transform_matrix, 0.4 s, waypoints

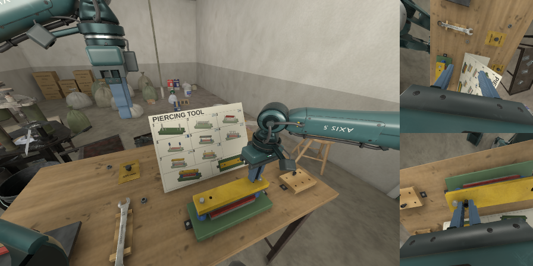R 440 -81 129, 0 0 -100, -60 80 0, 12. L 367 259 359, 0 0 -100, 82 57 0, 58. Base. Camera 116 21 473, 83 20 -53, 23 -97 0
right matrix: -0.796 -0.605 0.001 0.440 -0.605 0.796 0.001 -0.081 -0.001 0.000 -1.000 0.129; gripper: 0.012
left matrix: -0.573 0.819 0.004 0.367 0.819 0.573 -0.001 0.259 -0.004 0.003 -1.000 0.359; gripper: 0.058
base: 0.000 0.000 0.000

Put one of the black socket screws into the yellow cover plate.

right matrix: -0.797 -0.605 0.001 0.440 -0.605 0.797 0.001 -0.081 -0.001 0.000 -1.000 0.120; gripper: 0.000
